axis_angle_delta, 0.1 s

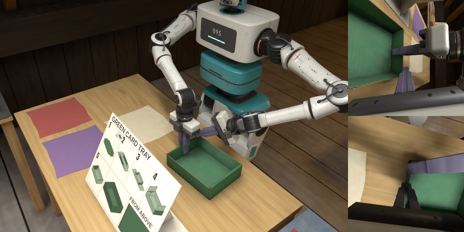R 427 135 36, 0 0 -100, -6 100 0, 9. L 357 137 86, 31 -77 -55, 20 -51 83, 0. Base. Camera 1053 871 920, -50 -64 -59, -79 62 0

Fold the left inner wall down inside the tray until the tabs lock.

right position: 0.0 0.0 -0.5; rotation: 0.87 0.38 -0.31 0.2; gripper: 0.0
left position: 0.1 0.1 -0.1; gripper: 0.0
base: 0.0 0.0 0.0
